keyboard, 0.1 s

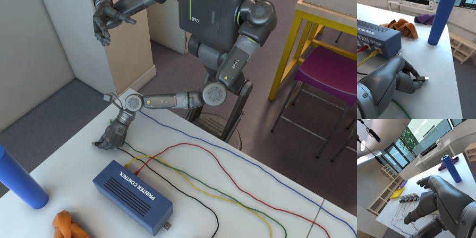R -202 526 792, 78 18 -60, -60 -9 -80, 96, tips 15 -12 123, 21 106 124, 4 106 125, -13 107 122, -28 104 102. L -337 935 618, -69 72 1, 2 0 100, 2, tips 15 -33 125, 16 -57 126, 7 -44 66, -10 -40 59, -21 -40 53. Base. Camera 953, -2 78 62, 100 3 0

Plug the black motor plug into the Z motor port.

L> d8 r8 s3 i1 q1 j1 x2 thumb 0 2 1 index -1 -2 1 little 0 -1 -1
